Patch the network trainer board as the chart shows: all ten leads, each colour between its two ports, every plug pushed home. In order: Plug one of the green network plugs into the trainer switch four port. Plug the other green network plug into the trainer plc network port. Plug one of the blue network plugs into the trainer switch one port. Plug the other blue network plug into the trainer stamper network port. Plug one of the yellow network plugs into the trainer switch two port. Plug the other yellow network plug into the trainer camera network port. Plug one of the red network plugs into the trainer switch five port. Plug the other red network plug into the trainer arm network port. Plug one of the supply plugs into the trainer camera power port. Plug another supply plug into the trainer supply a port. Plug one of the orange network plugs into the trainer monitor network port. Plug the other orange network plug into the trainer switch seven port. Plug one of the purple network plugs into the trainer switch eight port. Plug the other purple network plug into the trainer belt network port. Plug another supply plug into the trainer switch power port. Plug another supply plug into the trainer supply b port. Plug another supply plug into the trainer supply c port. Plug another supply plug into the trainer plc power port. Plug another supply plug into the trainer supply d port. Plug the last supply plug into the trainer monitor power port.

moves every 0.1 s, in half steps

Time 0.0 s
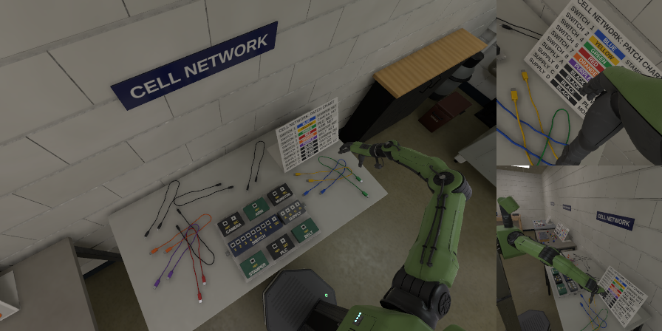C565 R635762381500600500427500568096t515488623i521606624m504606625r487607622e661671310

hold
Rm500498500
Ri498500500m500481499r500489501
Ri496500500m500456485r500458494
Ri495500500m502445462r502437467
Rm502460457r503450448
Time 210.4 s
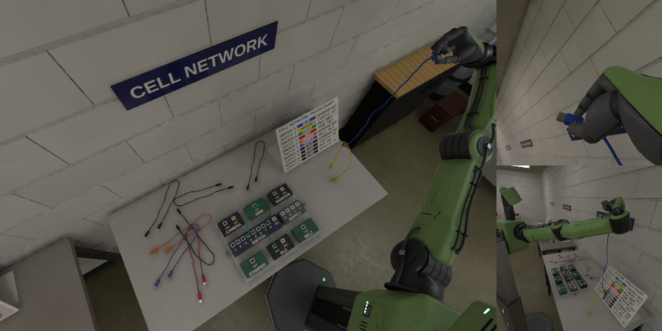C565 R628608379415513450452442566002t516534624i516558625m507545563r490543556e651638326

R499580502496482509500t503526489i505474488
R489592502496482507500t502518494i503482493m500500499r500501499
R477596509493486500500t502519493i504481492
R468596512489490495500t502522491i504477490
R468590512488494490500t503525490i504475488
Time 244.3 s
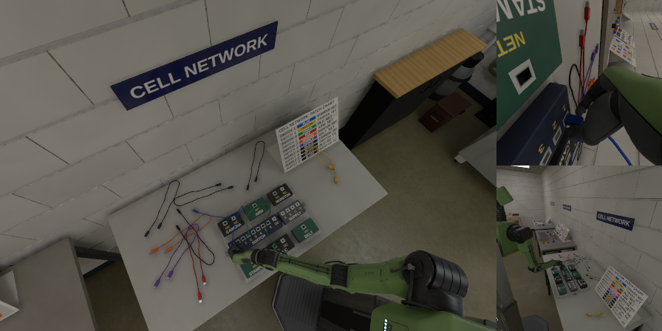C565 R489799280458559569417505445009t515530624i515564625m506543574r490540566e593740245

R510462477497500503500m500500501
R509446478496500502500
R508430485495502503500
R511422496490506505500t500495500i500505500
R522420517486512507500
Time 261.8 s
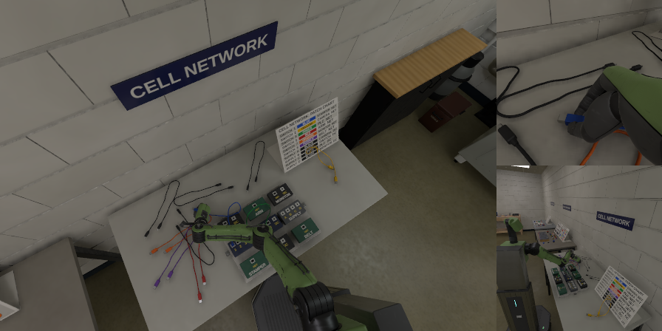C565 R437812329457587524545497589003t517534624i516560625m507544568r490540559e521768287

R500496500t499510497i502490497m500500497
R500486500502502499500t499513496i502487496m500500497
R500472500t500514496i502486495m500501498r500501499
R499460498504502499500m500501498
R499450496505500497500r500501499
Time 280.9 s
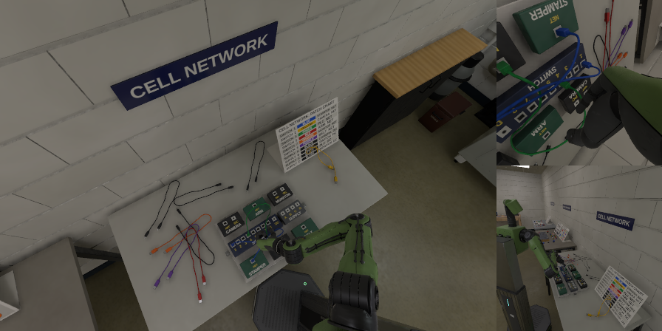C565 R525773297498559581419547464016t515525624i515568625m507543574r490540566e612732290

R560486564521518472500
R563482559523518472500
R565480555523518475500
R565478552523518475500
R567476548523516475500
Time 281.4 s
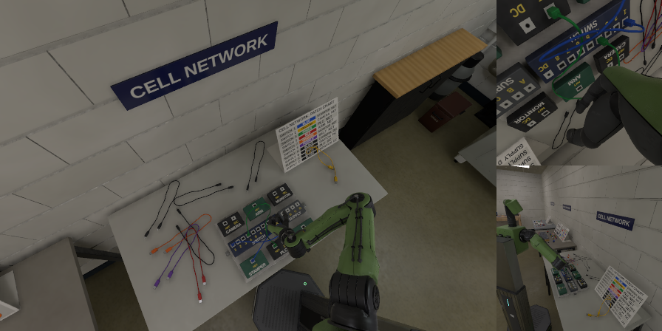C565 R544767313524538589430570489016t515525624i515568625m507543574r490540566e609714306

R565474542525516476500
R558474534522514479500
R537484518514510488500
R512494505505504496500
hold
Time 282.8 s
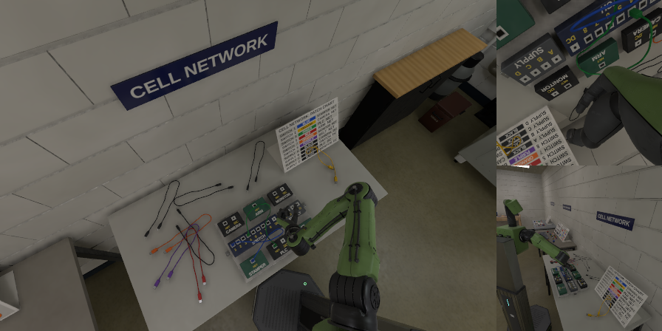C565 R554762319535523591438579504016t515525624i515568625m507543574r490540566e606703312

B500500502
B500500510
B500500523
B500500535
R496498498 B500500546
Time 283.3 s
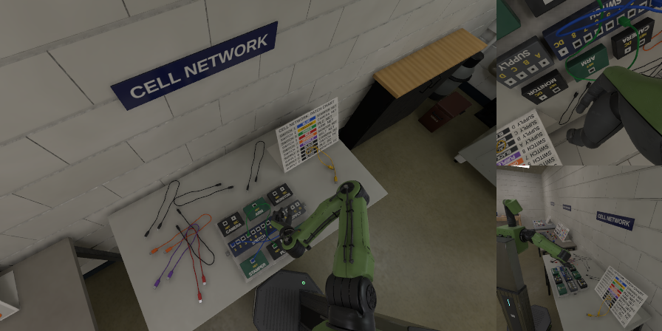C565 R545762316528523593438579499016t515525624i515568625m507543574r490540566e599703313

B500500555
B500500562
B500500568
R497500499 B500500574
R497500499 B500500577
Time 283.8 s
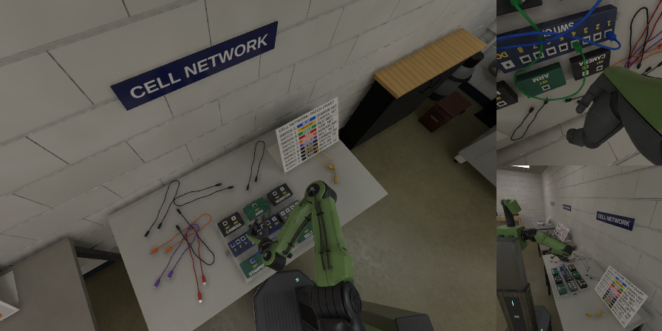C565 R514762303504523597440578484016t515525624i515568625m507543574r490540566e570704314

B500500578
B500500577
B500500574
B500500569
B500500562
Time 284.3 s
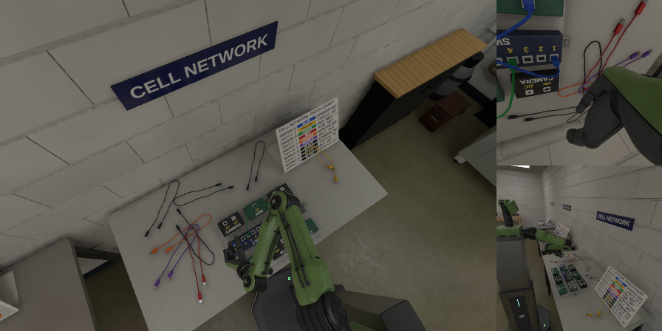C565 R486762280477523595447579468016t515525624i515568625m507543574r490540566e536704305

B500500555
R502500500 B500500546
B500500535
B500500524
R502500502 B500500512
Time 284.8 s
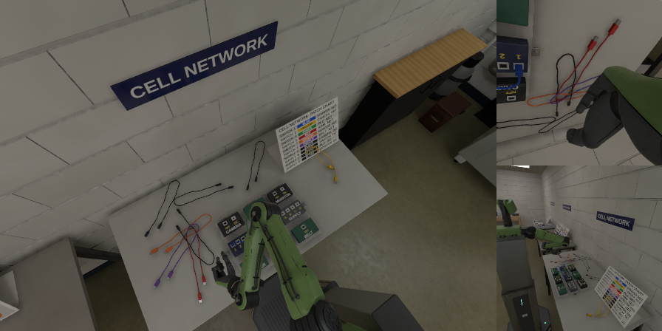C565 R475762266464523590452579461016t515525624i515568625m507543574r490540566e519704297

B497500503
R502500502 B489500499
B479500498
B469500498
B459500499
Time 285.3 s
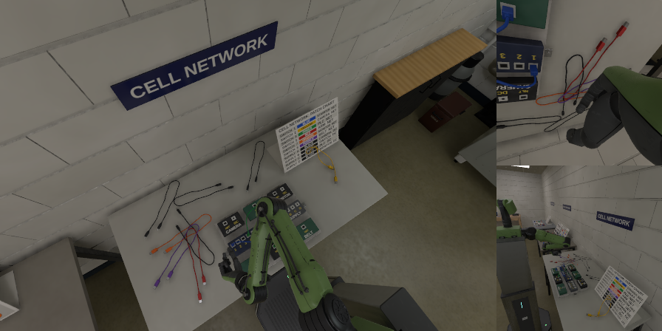C565 R484762271464523590452579461016t515525624i515568625m507543574r490540566e525703301

B450500499
B443500499
B438500498
B435500498
B434500498
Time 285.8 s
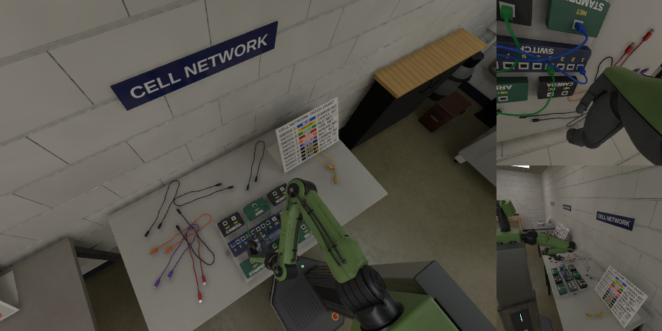C565 R513762289464523591452579461016t515525624i515568625m507543574r490540566e552703317

B433500498
B434500498
B438500498
B444500498
B450500499
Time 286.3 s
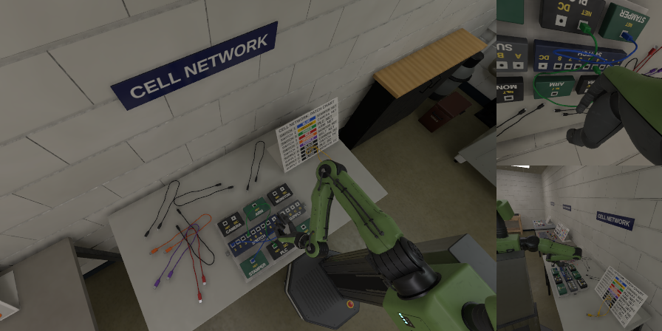C565 R543762307465523591451578461016t515525624i515568625m507543574r490540566e582703335

B458500499
B467500499
B477500499
B488500500
B497500498
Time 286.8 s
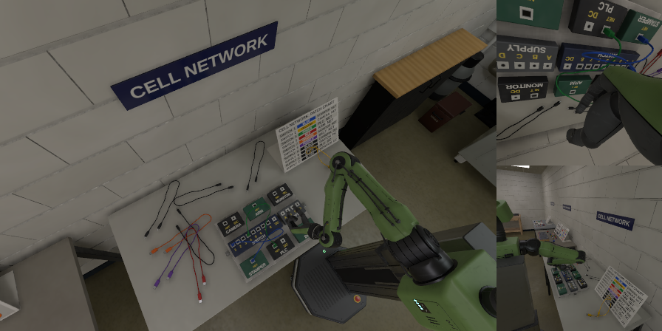C565 R555762314465523591451578461016t515525624i515568625m507543574r490540566e597703344

B500500490
B501500478
B500500466
R506500504500500500500 B500500456
B500500446
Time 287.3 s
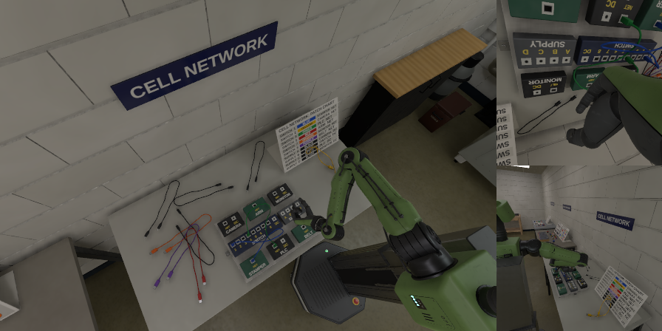C565 R564762326476523594447579468016t515525624i515568625m507543574r490540566e607703349

B500500438
B500500432
B500500427
B500500424
R502498501 B500500422
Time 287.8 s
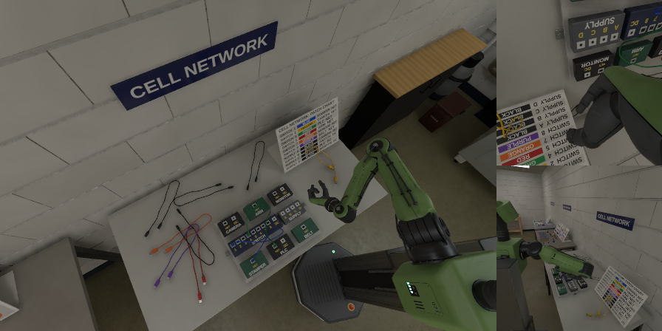C565 R590762348502523597441579483016t515525624i515568625m507543574r490540566e637703359

B500500422
B500500424
B500500429
B500500434
B500500441
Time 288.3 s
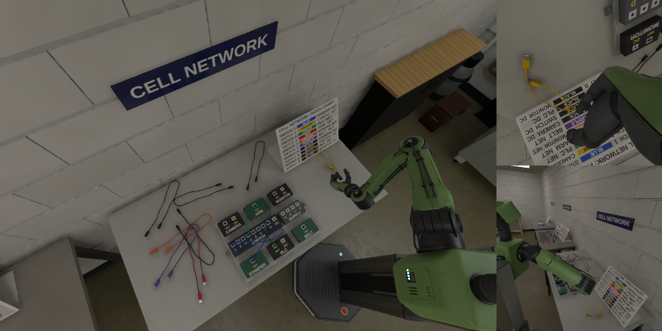C565 R623762362528523593438579500016t515525624i515568625m507543574r490540566e671702360

R499500498 B500500450
B500500461
B500500471
B500500482
R497498500
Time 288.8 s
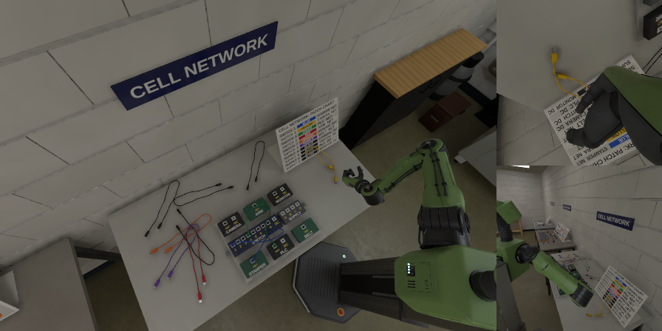C565 R637762366539523589439579507016t515525624i515568625m507543574r490540566e688703357

hold
R497500500
hold
hold
hold
R500504500
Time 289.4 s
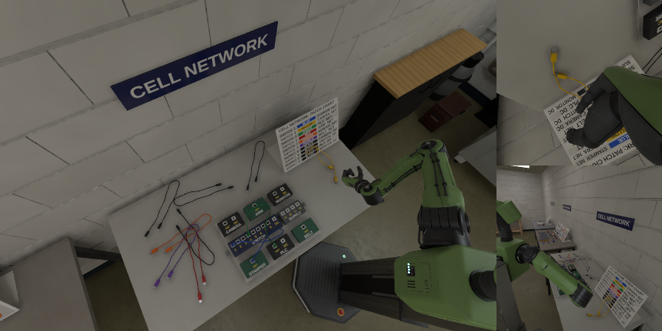C565 R637762366539523589439579507016t515525624i515568625m507543574r490540566e688703357

R500516500e500516500
R499532499e500534500
R499546499e501546499
R499554499e506552495
R501554499e506552495
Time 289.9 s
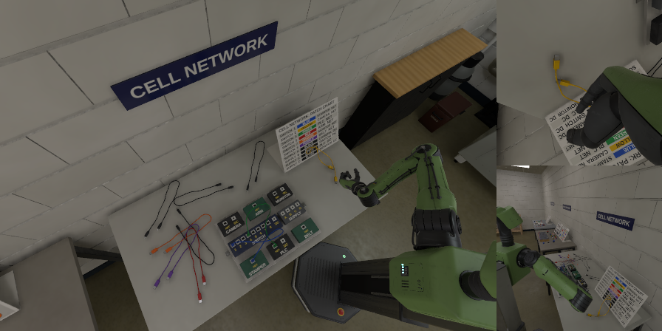C565 R636772366539524589439579506016t515525624i515568625m507543574r490540566e689713356

R500548497e503546497
R500546497e501544499
R499544499e500544500
R499544499e500544500
R499536499e497540503
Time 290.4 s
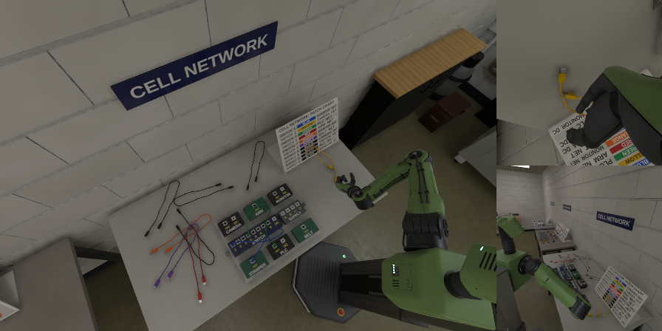C565 R637784366539524589439579506016t515525624i515568625m507543574r490540566e689725356

R500520497e496526504
hold
R500500500
hold
hold
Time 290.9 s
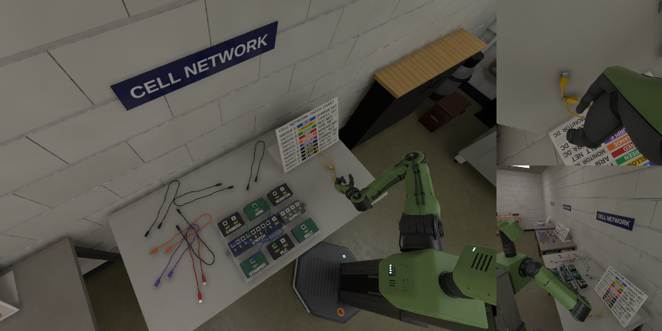C565 R637787365539523589439579507016t515525624i515568625m507543574r490540566e688728357

R471506507497498514500
R441510516495494530500
R427510518492492535500
R424508515489492535500
R423508514486492535500
